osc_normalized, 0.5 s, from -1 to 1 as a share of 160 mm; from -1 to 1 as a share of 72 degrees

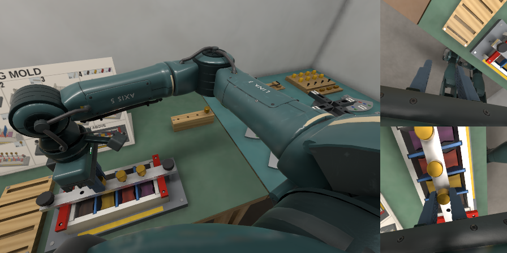R 369 34 113, -1 -1 -100, -97 24 1, 21. L 328 311 242, 0 0 -100, 16 -99 0, 42. Base. Camera 99 -44 470, 61 -39 -69, -53 -85 0

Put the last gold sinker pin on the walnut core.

[0.000, 0.000, -0.005, 0.000, 0.000, 0.000, 0.42, 0.000, 0.000, 0.000, 0.000, 0.000, 0.000, 0.24, 0.000, 0.000, 0.000]
